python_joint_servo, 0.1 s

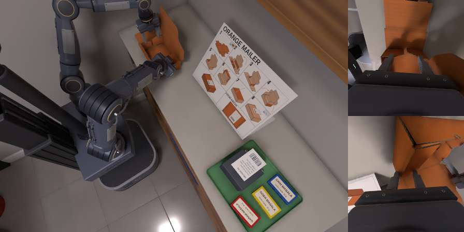R joints -35 24 -11 109 -18 7 31, 532 10 78, 63 43 -64, -23 90 37, 37. L joints -2 30 7 75 -24 78 -82, 533 220 72, 2 0 -100, 99 -10 2, 66. Torso joints 375. Base. Camera 239 -570 865, 17 37 -91, 84 -53 -6
right.servo_j([-0.607, 0.427, -0.196, 1.896, -0.319, 0.119, 0.537])
right.gripper.move(0.037)
left.servo_j([-0.042, 0.527, 0.123, 1.305, -0.419, 1.362, -1.428])
left.gripper.move(0.066)
torso.move(0.375)
base.move(0.000, 0.000, 0.000)

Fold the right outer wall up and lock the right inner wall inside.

right.servo_j([-0.945, 0.525, -0.520, 1.872, -0.478, 0.160, 0.837])
left.servo_j([-0.032, 0.544, 0.120, 1.320, -0.418, 1.347, -1.436])
left.gripper.move(0.067)
torso.move(0.373)
